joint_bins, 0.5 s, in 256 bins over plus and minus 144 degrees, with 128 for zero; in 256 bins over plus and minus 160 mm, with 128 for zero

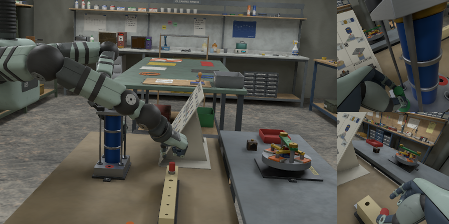R joints 104 36 43 67 5 -28 -36, 644 -189 119, -13 51 -85, 97 26 0, 24, tips 12 14 105, 13 65 105, 6 36 62, -8 34 55. L joints 98 35 60 127 28 44 -9, 434 13 83, -1 -52 -85, -100 1 1, 7, tips 15 -25 105, 13 -51 106, 5 -38 53, -9 -36 47. Torso joints 709. Base. Camera 677 -1355 502, -4 98 -21, 100 5 4

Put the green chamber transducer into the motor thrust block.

128 128 128 128 128 128 128 76 128 128 128 128 128 128 128 128 128 128 128 128 127 128 128 127 127 128 127 0 128 128 128 128 128 128 128 128 128 128 128 128 128 128 128 128
